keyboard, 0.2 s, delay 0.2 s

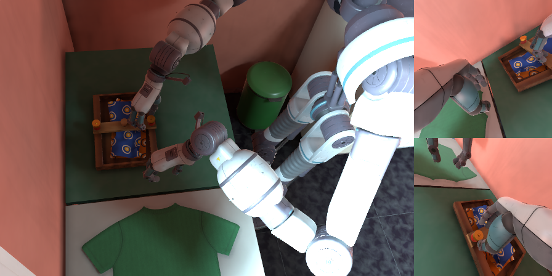R -84 1272 803, 0 100 0, -65 0 -76, 42, tips 15 27 153, 34 90 155, 9 90 154. L -5 1213 565, 1 100 0, 97 -1 25, 43, tips 21 -27 153, 34 -90 154, 9 -90 154. Base. Camera 1349, 9 86 50, 99 -11 0

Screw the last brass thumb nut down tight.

R> d2 w2 q1 thumb 2 1 0
